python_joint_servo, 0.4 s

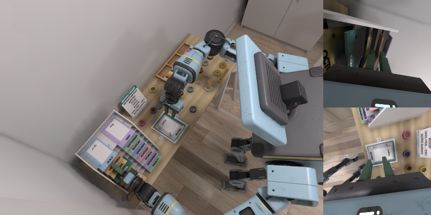R joints 126 24 -94 91 -82 75 2, 545 -42 214, 11 23 -97, 91 -42 0, 30. L joints 91 43 -79 70 77 13 88, 769 258 187, 90 -44 1, -1 2 100, 14. Torso joints 413. Base. Camera 417 404 1224, 16 -42 -89, -98 -18 -9
right.servo_j([2.191, 0.419, -1.649, 1.592, -1.428, 1.300, 0.033])
right.gripper.move(0.030)
left.servo_j([1.582, 0.752, -1.375, 1.220, 1.347, 0.229, 1.542])
left.gripper.move(0.014)
torso.move(0.413)
base.move(0.000, 0.000, 0.000)

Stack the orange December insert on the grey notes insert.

left.servo_j([1.586, 0.748, -1.380, 1.212, 1.341, 0.232, 1.552])
left.gripper.move(0.009)
